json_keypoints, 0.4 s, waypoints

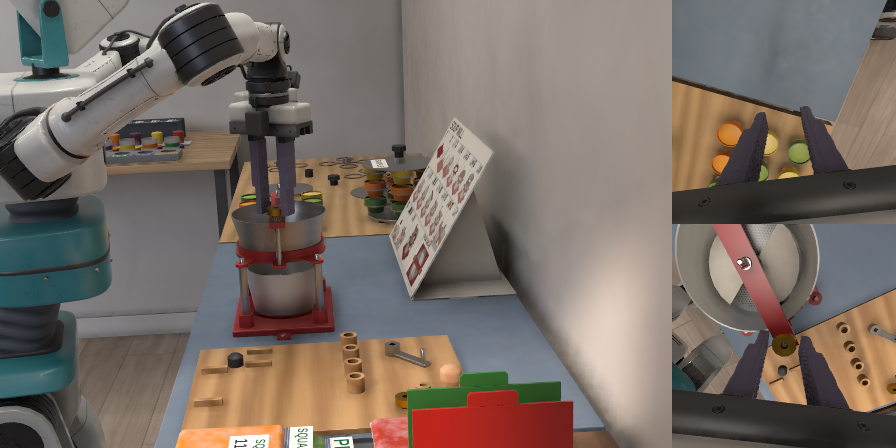R 403 -124 219, 0 0 -100, 69 -72 0, 37. L 491 408 178, 1 0 -100, -98 -22 -1, 40. Base. Camera 150 -1562 571, 23 94 -26, 97 -25 -4
{"right": {"points": [402.9, -124.0, 338.9, 382.8, -103.9, 218.9, 422.2, -145.0, 218.9]}, "left": {"points": [490.6, 408.5, 298.2, 462.1, 401.9, 178.0, 520.8, 414.9, 178.4]}, "base": [0.0, 0.0, 0.000]}

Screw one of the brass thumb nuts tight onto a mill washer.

{"right": {"points": [402.3, -124.6, 338.2, 374.2, -127.9, 218.2, 430.7, -121.6, 218.3]}, "left": {"points": [490.8, 408.3, 297.8, 462.2, 401.7, 177.6, 520.9, 414.7, 177.9]}, "base": [-0.2, -0.1, 0.000]}
